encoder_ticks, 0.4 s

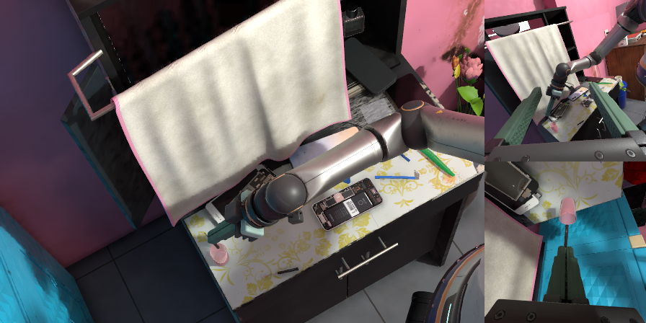R joints 46 25 -54 95 -151 69 -142, 582 -84 122, 62 21 -76, -28 96 4, 1. L joints 23 51 -8 107 134 -71 105, 403 157 350, 5 -100 -7, -97 -3 -24, 80. Torso joints 292. Camera 221 357 1518, 23 -39 -89, -95 -29 -12
2575,2335,1435,3126,330,2838,427,1,2305,2625,1953,3263,3568,1238,3241,80,292

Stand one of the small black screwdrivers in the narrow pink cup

2598,2341,1395,3117,327,2820,429,0,2305,2625,1953,3263,3568,1238,3241,80,292
